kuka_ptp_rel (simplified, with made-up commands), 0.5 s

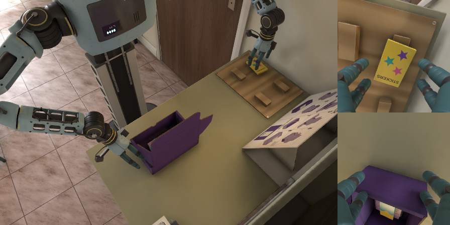R joints 75 69 -114 123 51 -39 -118, 394 -192 56, 29 30 -91, -94 -8 -33, 88, tips 19 -52 131, 19 52 131, -19 52 131, -19 -52 131. L joints 16 92 -48 94 90 -58 -75, 349 526 63, 0 0 -100, -21 98 0, 75, tips 19 45 131, 19 -46 131, -19 -46 131, -19 47 131. Torso joints 771. Base. Camera 819 -288 938, -47 30 -83, 59 80 -5

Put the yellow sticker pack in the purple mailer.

R: SET_middle({middle_x 0.0, middle_y 0.1, middle_z -1.1})
L: PTP_REL {A1 -0.49, A2 -2.08, A3 -0.19, A4 -1.75, A5 -1.36, A6 0.53, A7 -14.28}
L: GRIP(71.8)
L: SET_thumb({thumb_x 0.0, thumb_y -0.1, thumb_z 0.0})
L: SET_index({index_x 0.0, index_y -0.3, index_z -0.2})
L: SET_middle({middle_x 0.0, middle_y -1.0, middle_z 0.0})
L: SET_ring({ring_x 0.0, ring_y -1.4, ring_z 0.0})
